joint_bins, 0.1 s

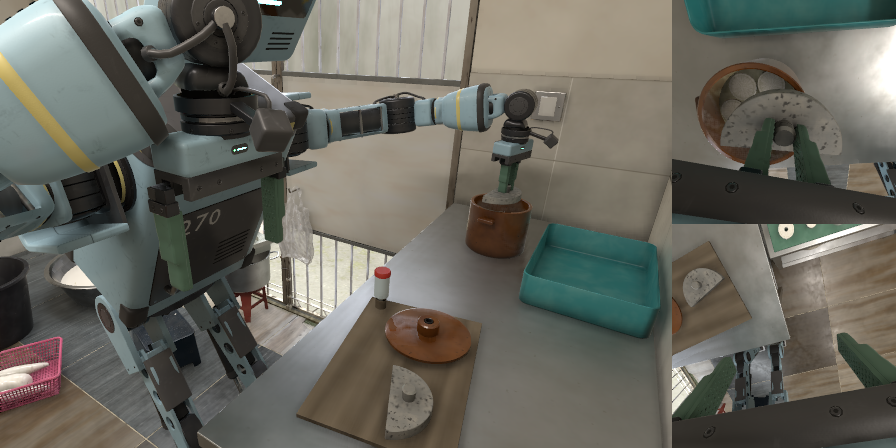R joints 132 49 -71 108 110 -115 65, 432 -250 346, 0 0 -100, 0 -100 0, 110. L joints 122 72 -86 67 87 -99 -20, 493 616 195, -1 1 -100, -26 -97 -1, 22. Torso joints 408. Base. Camera 734 -499 540, -53 75 -40, 82 58 1

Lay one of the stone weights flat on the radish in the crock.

128 128 128 128 128 128 128 255 128 127 128 123 127 128 125 0 128 128 128 128
